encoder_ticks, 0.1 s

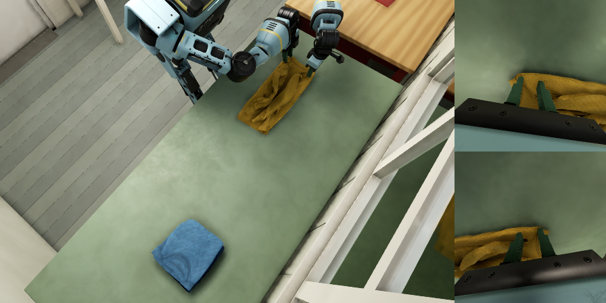R joints 88 -17 -89 77 53 -95 92, 387 174 31, 20 -4 -98, 1 100 -4, 30. L joints 93 33 -83 89 -103 86 54, 519 167 30, -6 -4 -100, -1 -100 4, 28. Torso joints 434. Base. Camera 749 -710 1180, -24 28 -93, 80 60 -3
3045,1856,1038,2923,2646,963,3099,30,3110,2427,1106,3061,878,3022,2668,28,434,0,0,2048

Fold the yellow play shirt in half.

3041,1852,1034,2909,2645,968,3093,30,3104,2430,1105,3063,875,3014,2666,28,434,0,0,2048
